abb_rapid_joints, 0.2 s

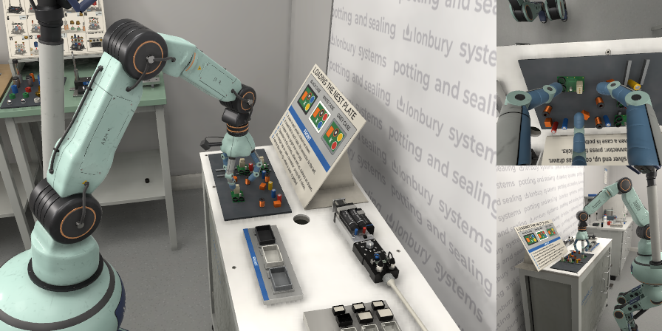R joints -31 18 105 -7 50 -22, 385 238 62, -1 0 -100, 55 84 0, 60, tips 0 -38 146, 33 19 147, -33 19 147. Torso joints 200. Base. Camera 185 -920 845, 17 83 -53, 98 -20 0
MoveAbsJ [-31.0,17.6,104.5,-6.7,49.6,-21.9], vmax, fine, tool0;
g_MoveTo 60.2;
Set_thumb [0.0,-37.7,146.4];
Set_index [33.4,19.3,146.5];
Set_middle [-33.1,18.7,146.6];
Set_torso [200.2];
Set_base [0.0,0.0,0.0];

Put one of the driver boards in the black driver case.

MoveAbsJ [-31.0,17.5,104.6,-6.8,49.5,-21.8], vmax, fine, tool0;
g_MoveTo 59.8;
Set_thumb [0.0,-37.4,146.4];
Set_index [33.2,19.1,146.5];
Set_middle [-33.4,18.8,146.6];
Set_base [-0.1,0.2,0.0];
